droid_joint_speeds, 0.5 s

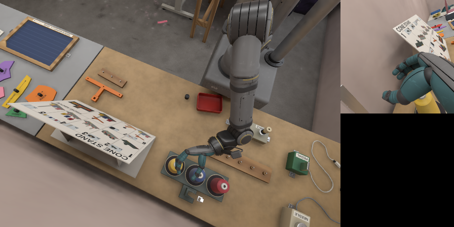R joints 24 40 39 120 50 -75 41, 575 -33 188, 94 0 -34, 1 -100 1, 36, tips 13 15 104, 18 63 105, 4 64 105. Torso joints 574. Base. Camera 620 -101 761, -35 -10 -93, -40 91 5

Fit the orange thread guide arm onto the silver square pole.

[0.49, -0.34, -0.17, 0.17, 0.04, 0.74, -0.41, 0.55, 0.000, 0.000, 0.000, 0.000, 0.000, 0.000, 0.000, 0.000, 0.000, 0.000, 0.000, 0.000, 0.000]
